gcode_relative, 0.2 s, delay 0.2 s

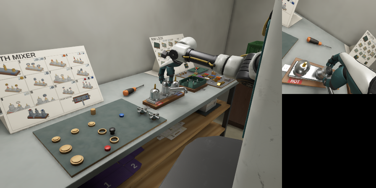R 462 -645 99, -1 0 -100, 88 -47 -1, 39, tips 15 20 124, 24 74 125, 6 74 126, -10 40 65, -21 39 58. Base. Camera 79 219 434, 48 -78 -39, -85 -53 2

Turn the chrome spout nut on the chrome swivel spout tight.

G91 G1 X-0.1 Y-0.5 Z0.2 A-0.1 B0.3 C12.6 S38.6
M100 (little) -0.2 0.0 1.4
